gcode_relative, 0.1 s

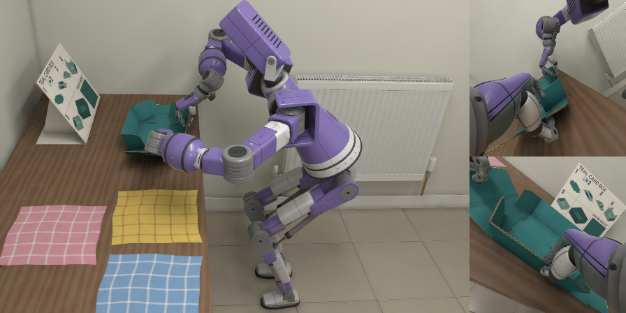R 447 -130 57, 2 0 -100, 100 -3 2, 0, tips 16 35 124, 20 47 124, 5 47 123, -12 46 121. L 511 107 76, -4 -39 -92, 8 92 -39, 28, tips 16 -17 107, 16 -76 107, 6 -43 74, -10 -40 66. Base. Camera 471 1662 1051, -11 -84 -54, -99 9 6

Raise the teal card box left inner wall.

T2 G91 G1 X-0.2 Y-5.7 Z7.4 A0.6 B-0.1 C0.0 S27.5
